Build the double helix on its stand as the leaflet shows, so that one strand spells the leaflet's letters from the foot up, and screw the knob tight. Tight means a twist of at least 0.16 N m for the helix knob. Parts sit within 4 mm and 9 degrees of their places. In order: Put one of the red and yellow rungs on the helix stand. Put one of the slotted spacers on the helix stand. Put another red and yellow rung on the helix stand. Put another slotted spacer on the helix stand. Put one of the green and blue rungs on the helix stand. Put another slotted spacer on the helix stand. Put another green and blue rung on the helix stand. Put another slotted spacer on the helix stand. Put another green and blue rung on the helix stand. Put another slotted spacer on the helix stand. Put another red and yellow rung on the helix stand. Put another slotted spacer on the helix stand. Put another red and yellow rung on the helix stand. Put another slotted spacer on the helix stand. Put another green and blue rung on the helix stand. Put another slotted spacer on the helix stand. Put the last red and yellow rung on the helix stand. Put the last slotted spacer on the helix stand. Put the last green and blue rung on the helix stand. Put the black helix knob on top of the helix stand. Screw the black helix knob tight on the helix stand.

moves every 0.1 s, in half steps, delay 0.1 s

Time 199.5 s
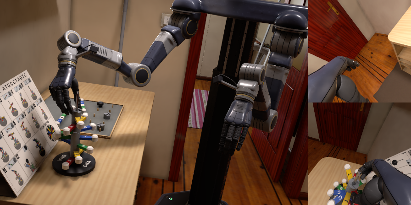C521 R446608513532594491474500403043t515518624i523575625m506575626r490541566l479540559e496592576 L574614489500600500541500591096t515512623i521394624m504394625r487393622l472396602e624615554

R459500578502518504500
R471528601504534508500t500501500m500499500
R477540611504548511500i500499500
R479542610508556512500t500503500i500497500m500498500
R480542608509558511500t500505500i500498500m500498499r500500499
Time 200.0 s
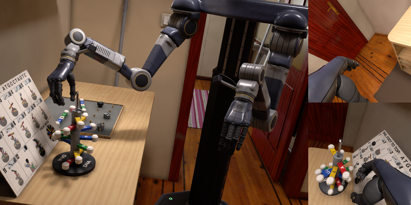C521 R435613538522596486446500416041t515518624i523575625m506574626r490541566l479539560e498600586 L574614489500600500541500591096t515512623i521394624m504394625r487393622l472396602e624615554

R477542609509558511500t500503500i500497500m500496500r500499500
R477542609512558510500t500502500i500499500m500498500
R478542607514558509500t500506499i500496499m500496499r500500498l500501498
R476542607515558507500t500501500i500499500m500499500r499500500l500501500
R476542607515556504500t500505499i500497500m500497499r500500499l500500499
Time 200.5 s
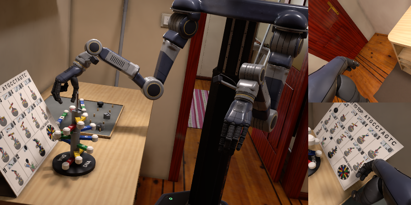C521 R428625568506599488409500458031t515524624i523571625m506570625r490540565l479539559e513611596 L574614489500600500541500591096t515512623i521394624m504394625r487393622l472396602e624615554

R475542604515556504500t500501501m500498501r500500501l500500501
R474544603515554504500t500503500i500496500m500496500
R476544597512542502500t500501500i500499500m501500500
R479544587507526501500t500507499i500496500m500497499r500500499l500500499
R483538564503512500500t500501500i501500500m500499500r499500500l500499500
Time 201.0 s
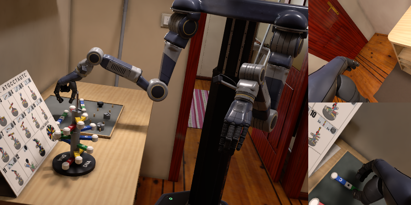C521 R420637597500600499400500504025t515527624i523568625m506567625r490540566l479539559e519614601 L574614489500600500541500591096t515512623i521394624m504394625r487393622l472396602e624615554

R488528542t500505499i500497499m500496499r500500499l500500499
R493512520502500501500t500498500i500501500m500501500r500500501l501500501
R501502506t500498501i500500501m500500501
Ri500500501m500501501
hold
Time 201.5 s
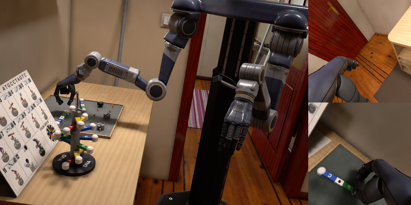C521 R418643605500600500400500507023t515529624i524567626m506566625r490540566l479539560e518614602 L574614489500600500541500591096t515512623i521394624m504394625r487393622l472396602e624615554

hold
hold
R501514498500498500500
R500532497
R498540496500498500500
R500542497
